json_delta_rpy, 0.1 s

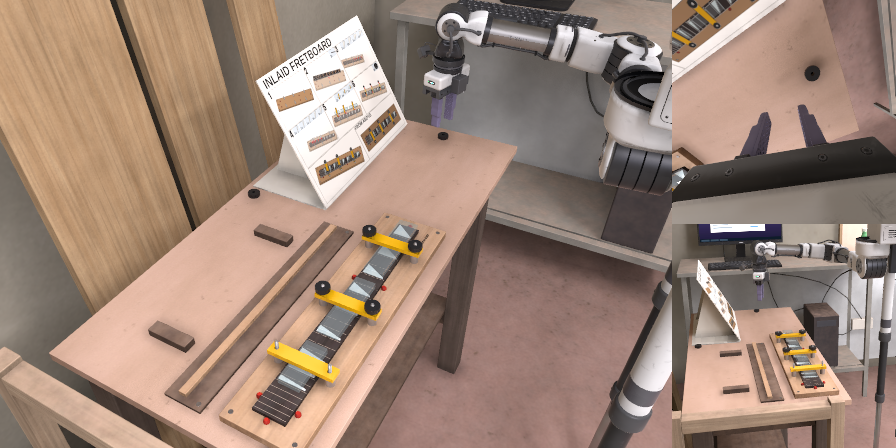R 687 -260 93, 0 0 -100, -17 -99 0, 39. Base. Camera 175 887 753, 46 -64 -62, -82 -57 -2

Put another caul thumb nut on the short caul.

{"arm": {"position": {"x": 6.1, "y": -18.1, "z": -15.0}, "rotation": {"roll": 0.1, "pitch": -0.1, "yaw": 2.4}}}
